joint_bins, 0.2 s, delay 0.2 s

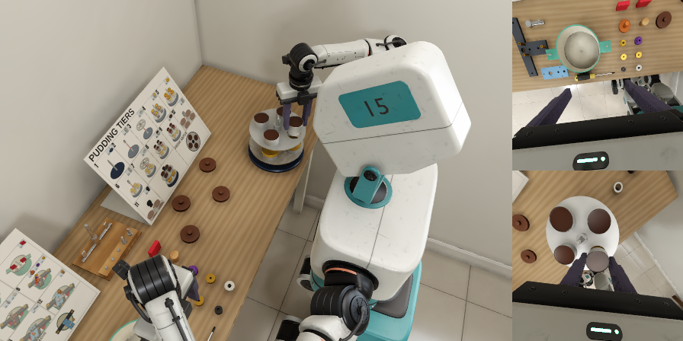R joints 127 79 -108 125 -74 101 -83, 333 -343 168, 0 0 -100, -77 -63 0, 52. L joints 130 75 -98 110 112 -115 40, 346 379 261, 0 0 -100, 0 -100 0, 128. Torso joints 300. Base. Camera 110 541 1123, 22 -55 -80, -92 -38 1

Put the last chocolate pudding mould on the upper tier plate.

122 130 126 130 122 122 128 84 128 128 128 128 128 128 128 255 128 128 128 128
